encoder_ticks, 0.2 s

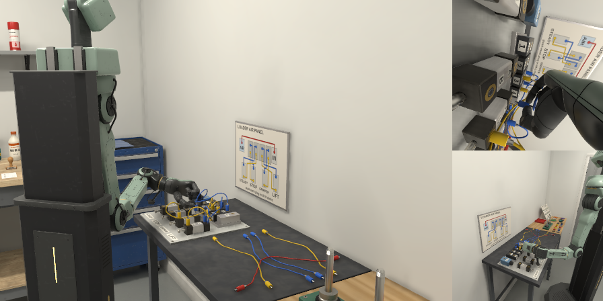R joints -3 4 103 -74 -94 2, 466 -218 80, -53 -75 -41, 80 -60 7, 0, tips 23 42 129, 25 68 131, 8 54 76, -14 52 67. Torso joints 668. Base. Camera -1187 -768 651, 95 24 -19, 25 -97 0
2014,2093,3215,1205,975,2072,0,23,42,129,25,68,131,8,54,76,-14,52,67,668,0,0,2048

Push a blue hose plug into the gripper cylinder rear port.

2014,2093,3217,1208,976,2071,1,23,50,126,26,60,127,8,55,76,-14,52,67,668,0,0,2048
